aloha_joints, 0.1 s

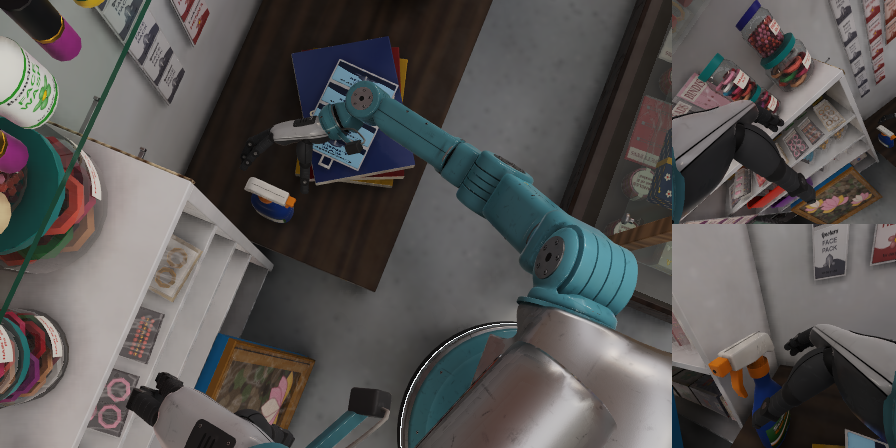R joints 42 24 2 51 98 -57 -40, 636 -283 166, 7 80 -60, 99 2 14, 96, tips 15 -12 123, 21 106 124, 5 107 125. L joints 168 11 -70 73 98 -115 67, 494 36 852, 0 0 -100, -100 0 0, 96, tips 15 12 123, 21 -106 124, 4 -106 125. Torso joints 21. Camera 431 -71 1525, 5 -12 -99, -92 -38 0
[2.931, 0.186, -1.224, 1.277, 1.703, -2.009, 1.163, 1.00, 0.015, 0.012, 0.123, 0.021, -0.106, 0.124, 0.004, -0.106, 0.125, 0.739, 0.413, 0.038, 0.891, 1.705, -1.000, -0.697, 1.00, 0.015, -0.012, 0.123, 0.021, 0.106, 0.124, 0.005, 0.107, 0.125, 0.021]

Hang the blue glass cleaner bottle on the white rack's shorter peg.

[2.931, 0.186, -1.224, 1.277, 1.703, -2.009, 1.163, 1.00, 0.015, 0.012, 0.123, 0.021, -0.106, 0.124, 0.004, -0.106, 0.125, 0.830, 0.423, -0.021, 0.767, 1.661, -1.041, -0.638, 1.00, 0.015, -0.012, 0.123, 0.021, 0.106, 0.124, 0.005, 0.107, 0.125, 0.021]
